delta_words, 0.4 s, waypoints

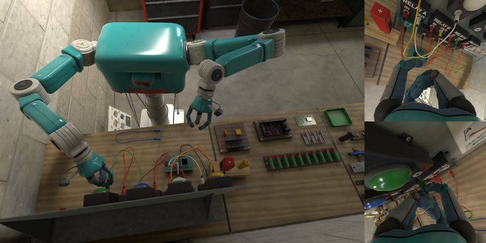R -263 699 79, 36 77 -53, -11 60 80, 0, tips 0 22 80, 8 0 121, 0 -7 98, -13 0 124. L 63 667 288, -18 80 -58, -24 -60 -76, 0, tips 0 -22 80, 15 0 123, 0 7 98, -15 0 123. Base. Camera 1860, 1 91 42, 100 -1 0

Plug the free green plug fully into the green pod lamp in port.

R up 1 near 6 cw 1t500501505i484500490m500490489r514500493 L right 0t500499505i500500500m500509489r500500500 B500500500
